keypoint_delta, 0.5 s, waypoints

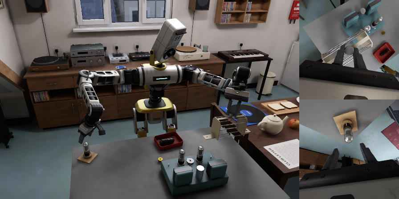R -327 721 929, -38 91 18, -42 0 -91, 60. L 415 567 933, -25 87 -43, -86 0 50, 25. Base. Camera 856, 1 47 88, 100 -1 0

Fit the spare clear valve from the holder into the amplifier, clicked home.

R499527496495499491504499509 L500499500521500487479500512 B500500500
